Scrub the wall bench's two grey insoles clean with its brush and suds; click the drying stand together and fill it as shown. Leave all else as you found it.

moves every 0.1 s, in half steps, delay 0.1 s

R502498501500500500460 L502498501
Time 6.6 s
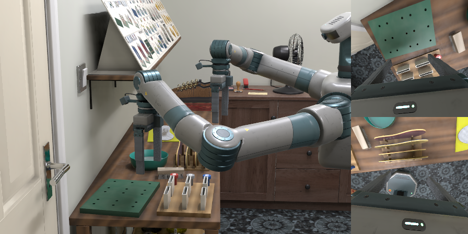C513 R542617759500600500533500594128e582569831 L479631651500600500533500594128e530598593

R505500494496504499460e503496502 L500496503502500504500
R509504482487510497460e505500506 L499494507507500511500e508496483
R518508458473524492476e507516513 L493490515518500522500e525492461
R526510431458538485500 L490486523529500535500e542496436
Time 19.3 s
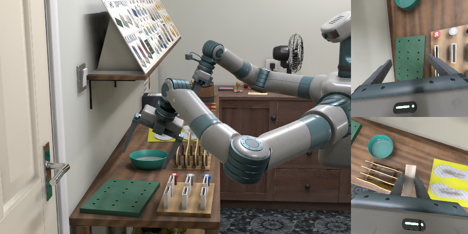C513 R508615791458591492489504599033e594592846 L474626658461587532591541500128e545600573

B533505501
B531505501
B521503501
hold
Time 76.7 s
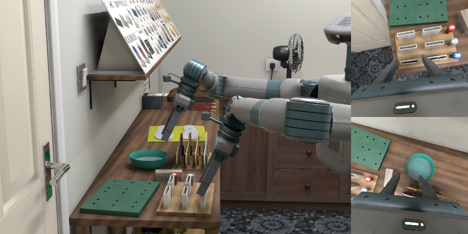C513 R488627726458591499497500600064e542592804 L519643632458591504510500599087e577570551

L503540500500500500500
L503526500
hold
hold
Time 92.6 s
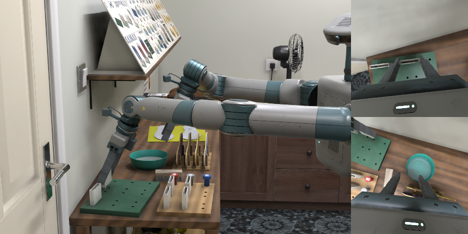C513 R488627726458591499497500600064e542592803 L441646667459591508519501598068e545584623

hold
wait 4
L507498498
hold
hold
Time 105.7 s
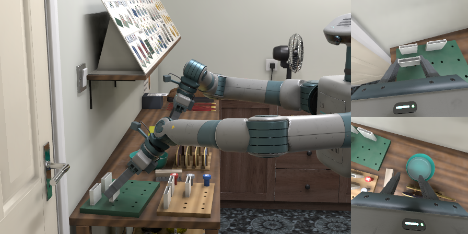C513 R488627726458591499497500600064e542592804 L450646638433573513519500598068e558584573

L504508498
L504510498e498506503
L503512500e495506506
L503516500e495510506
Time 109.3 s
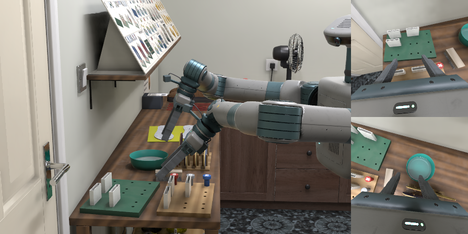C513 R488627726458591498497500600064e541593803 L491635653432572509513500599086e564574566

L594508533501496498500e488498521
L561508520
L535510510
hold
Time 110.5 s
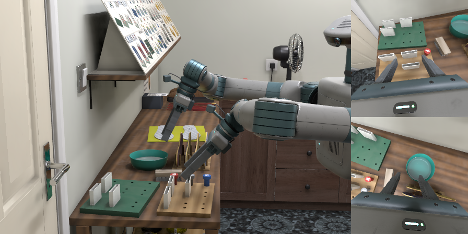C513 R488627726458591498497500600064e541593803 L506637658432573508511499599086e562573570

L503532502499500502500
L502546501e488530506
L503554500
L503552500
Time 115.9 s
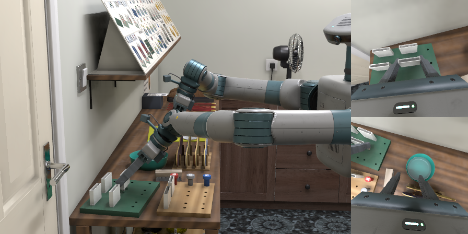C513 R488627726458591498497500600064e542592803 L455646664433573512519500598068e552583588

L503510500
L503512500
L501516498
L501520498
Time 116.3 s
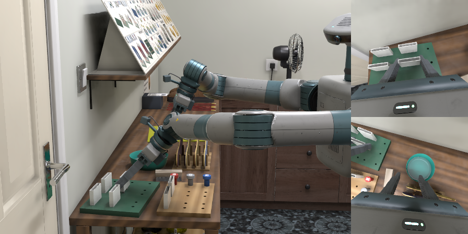C513 R488627726458591498497500600064e542592803 L455648664433573513519501598068e551584588

L501526498
L500532497
L500534497
hold
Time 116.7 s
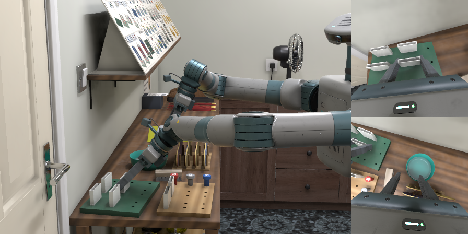C513 R488627726458591498497500600064e542592803 L455649664432572513520501598068e551586588

L501518498
L501510498e499500504
L501502498e499492507
L502494497
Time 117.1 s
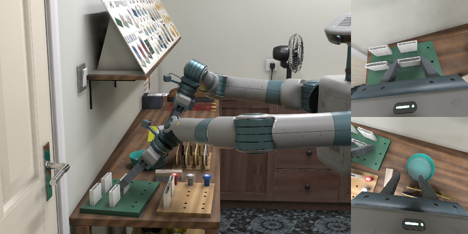C513 R488627726458591498497500600064e542592803 L455650664432572513520500598068e551587588

L502492497
hold
hold
hold
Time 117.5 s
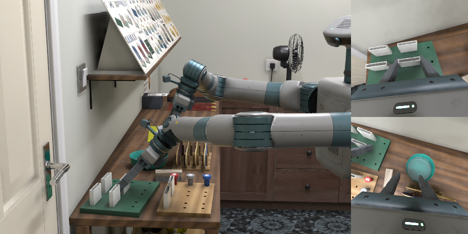C513 R488627726458591498497500600064e541593803 L455650664433573513520500598068e551585588

hold
hold
L504496498500500500500
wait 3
L504496498500500500518
hold
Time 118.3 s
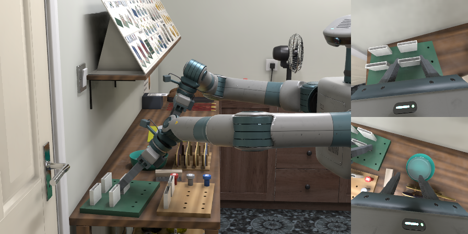C513 R488627726458591498497500600064e541593803 L455650664433573513520500598068e552585588

L504498498
hold
L503498500
L503490500
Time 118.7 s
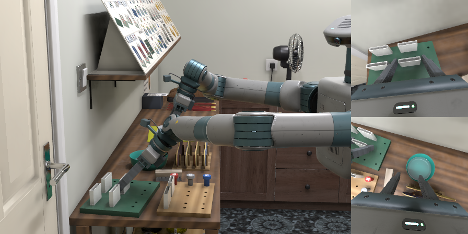C513 R488627726458591498497500600064e541593803 L455650664433573513520500598086e552585588

L504476498
L505456496
L513442490500498500500
L530436475501496493500
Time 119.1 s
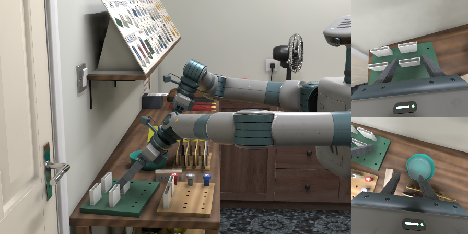C513 R488627726458591498497500600064e541593803 L455647664433573513520500598086e552583588

L556442455500496487500e522450462
L588460429499494479500
L614476409497492472500
L631490394496492466500
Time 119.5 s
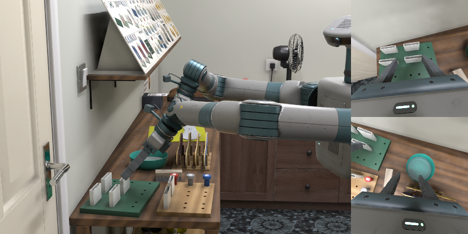C513 R488627726458591498497500600064e541593803 L463637658437577511517499598086e556575582

L631498394494492465500e554468418
L617504406493494469500
L593508430494494475500
L560510456
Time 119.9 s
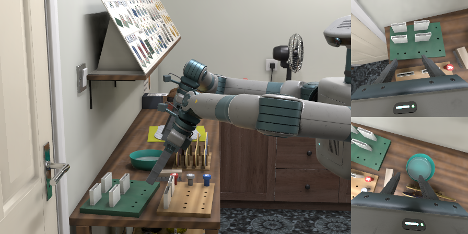C513 R488627726458591498497500600064e541593803 L483636641451587507513499599086e565569567

L533510477497498490500
L514508488
hold
hold
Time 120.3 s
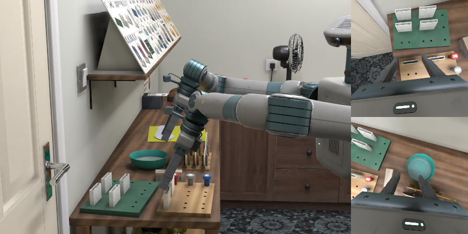C513 R488627726458591499497500600064e541593803 L491638635457590504511500599086e568569562

hold
hold
L503504500
L503514500
L503532500e493516499
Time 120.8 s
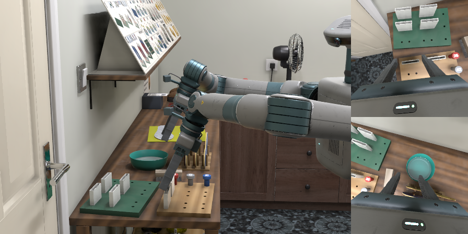C513 R488627726458591499497500600064e541593803 L491638635458591504511500599086e568569562

L503546500e491526498
L504554498e491530498
L503554500e493530499
L503542500
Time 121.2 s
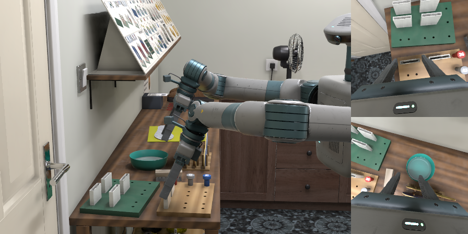C513 R488627726458591499497500600064e542592803 L491646635458591504511500599086e567572562

L503526500
L503512500
hold
hold
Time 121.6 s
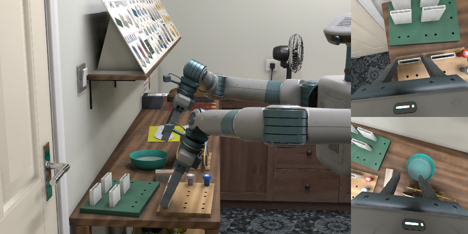C513 R488627726458591499497500600064e542592803 L491651635458591504511501599086e567575562

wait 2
L503498500502500501460
L503498500502500501460
L503498500500500500460
L503498500500500500490
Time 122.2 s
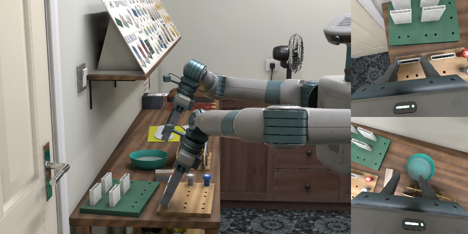C513 R488627726458591499497500600064e542592803 L491651635458590505511500599068e567576562

L503496500500500500490
L501494498500500500490
L500488500
L500480500
L490470500
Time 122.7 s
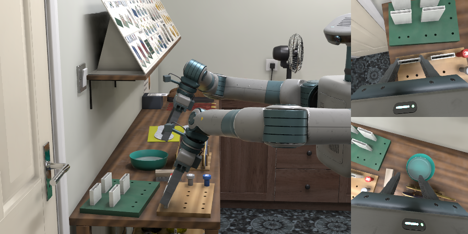C513 R488627726458591499497500600064e542592803 L491650635458591505511500599068e567575562

L473462499500502500500
L446462498500506500500
L416466498500508500500
L397478498500510500500
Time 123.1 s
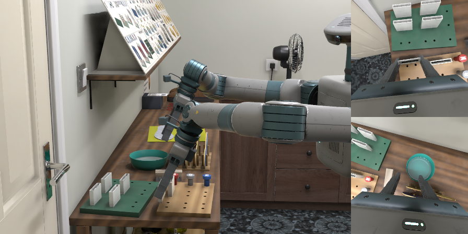C513 R488627726458591499497500600064e542592803 L486645635459591505513500599068e566573564

L397492498500510500500e460518558
L417506499499508502500e466520550
L444514500500506503500e479516534
L470516499e487514520
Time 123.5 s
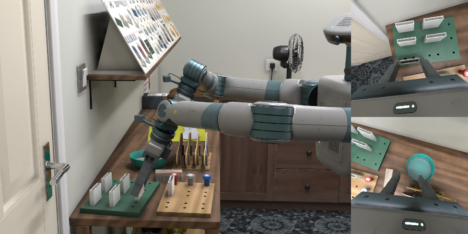C513 R488627726458591499497500600064e542592803 L469644635460591507518500598068e560575572

L490514497e493514509
L498508499e496510505
Le498508503
hold
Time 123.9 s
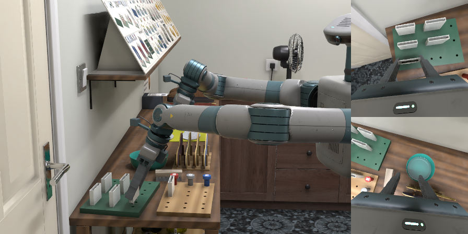C513 R488627726458591499497500600064e542592803 L466646635459591508519500598068e559577574

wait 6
L503500500
L503502500499500502500
L503506500
L503508500
L503510500
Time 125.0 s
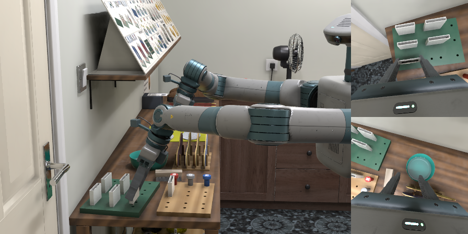C513 R488627726458591499497500600064e542592803 L466647635459591508519501598068e559577574

L503512500
L503516500
L503520500
L501526498
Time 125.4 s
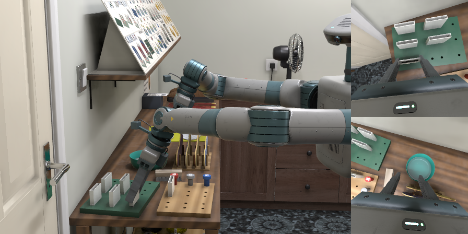C513 R488627726458591498497500600064e542592803 L466649635458591508519501598068e559578574

L500532500
L500532500
L500532500
L501518498
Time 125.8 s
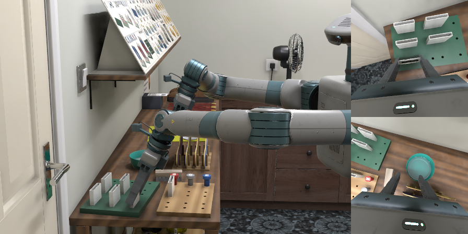C513 R488627726458591498497500600064e542592803 L466651635458590508520501598068e558580574

L501510498
L501502498
L502494497
L503492500
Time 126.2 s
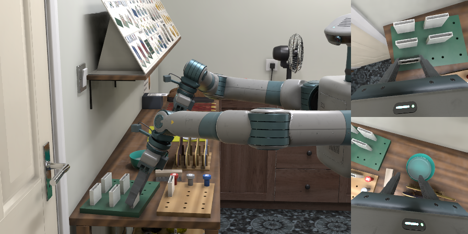C513 R488627726458591499497500600064e542593803 L466651635458590508520500598068e558580574

hold
L503492500
hold
hold
L503496500
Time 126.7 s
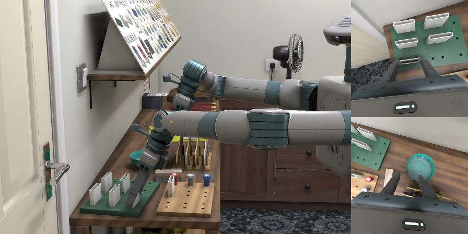C513 R488627726458591499497500600064e542592803 L466651635459591508520501598068e558580574

hold
hold
L503496500500500500500
L503496500500500500518
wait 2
L504500498
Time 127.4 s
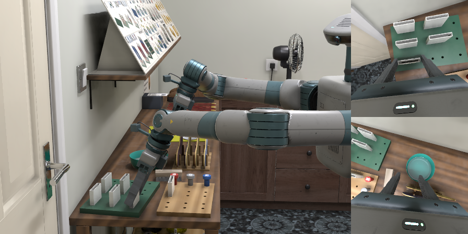C513 R488627726458591499497500600064e542592803 L466650635459591508520501598086e558580574

hold
L502496497
L501490498
L501478498
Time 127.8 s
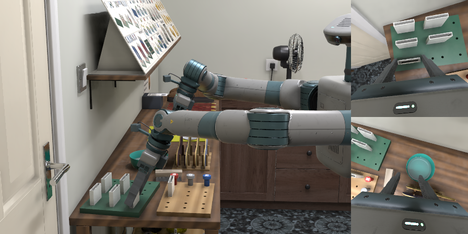C513 R488627726458591499497500600064e542592803 L466651635459591508520501598086e558580574

L503468500
L504454501
L509442502500498500500
L519442512
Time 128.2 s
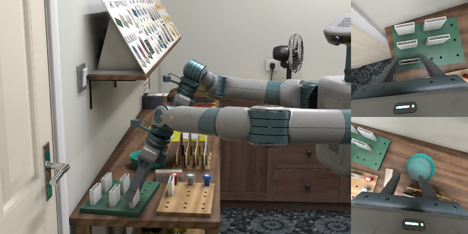C513 R488627726458591499497500600064e542592803 L466646635459591508520501598086e559578574

L534450524498496499500
L557464547498494499500e503466510
L578476566500492500500e500468513
L594488584501492498500e498468519
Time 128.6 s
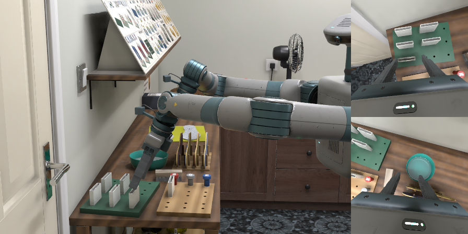C513 R488627726458591499497500600064e542592803 L471638638459591506517501598086e560572574

L604494591501492498500
L596500585501492498500
L579506571502494501500
L554510547
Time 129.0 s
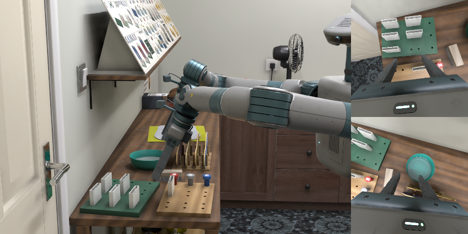C513 R488627726458591499497500600064e542592803 L487636653458591505512501599086e559567578

L532508527
L517506511
L508502503
hold
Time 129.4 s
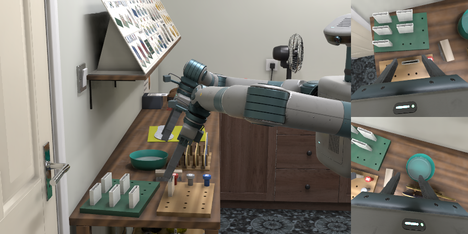C513 R488627726458591498497500600064e542592803 L494638660458590504511500599086e558566580

hold
hold
L501506498500498500500
L503514500
L503532500
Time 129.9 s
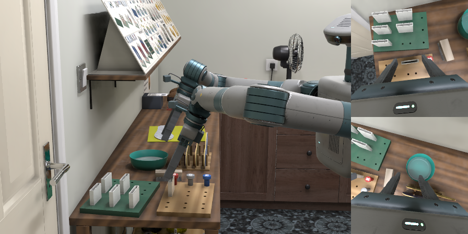C513 R488627726458591498497500600064e542592803 L494639660458591504511500599086e558567580

L503546500e492526504
L504554498e493532499
L504552498e494530498
L504540498e493528502
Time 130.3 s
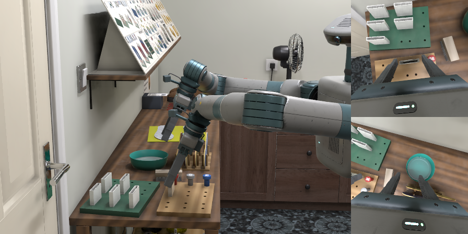C513 R488627726458591498497500600064e542592803 L494646660458591504510500599086e557570581

L503528500e496520499
Le497512500
L501504498501500498500
hold
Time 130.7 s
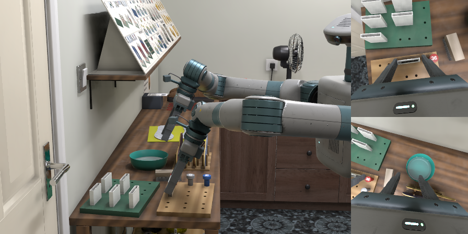C513 R488627726458591498497500600064e542592803 L494651660458591504510500599086e556573581

hold
hold
L504498498500500500460
L504498498500500500460
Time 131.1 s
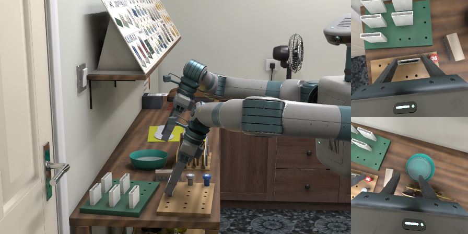C513 R488627726458591498497500600064e542592803 L494651660459591505510500599083e556574581

L503498500502500501460
L501498498502500501490
L501498498500500500490
L501496498500500500490
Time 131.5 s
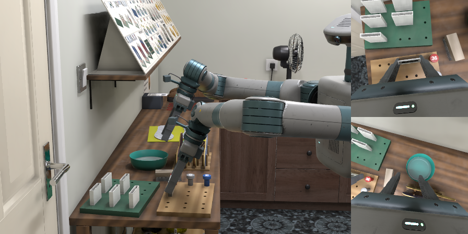C513 R488627726458591498497500600064e542592803 L494651660458591505510499599068e556574580

L503494500
L502484497
L498476496
L484466498500504500500
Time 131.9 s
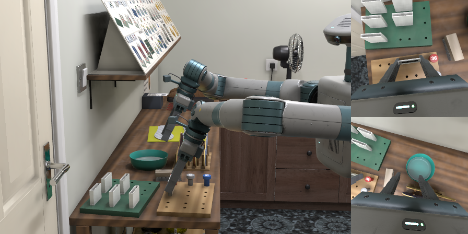C513 R488627726458591498497500600064e542592803 L494650660458591505510499599068e556573580

L466462499499506502500
L435462502499510502500
L414468504499512502500e485500536
L405482505499510502500e481506544
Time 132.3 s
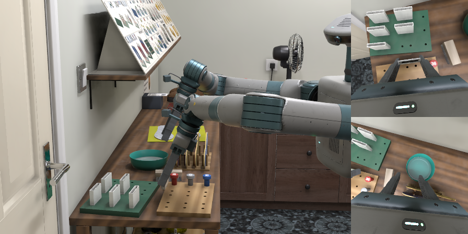C513 R488627726458591499497500600064e542592803 L487644660459591506514500599068e556572581

L414496504500508503500
L439508500
L464516497
L485516496
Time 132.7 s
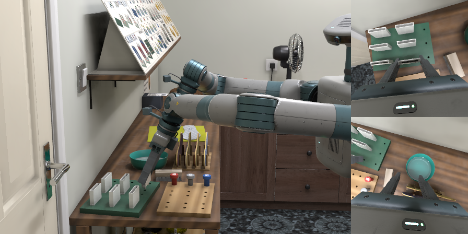C513 R488627726458591499497500600064e542592803 L473644661459591508519500598068e553573588

L497512498
hold
hold
hold
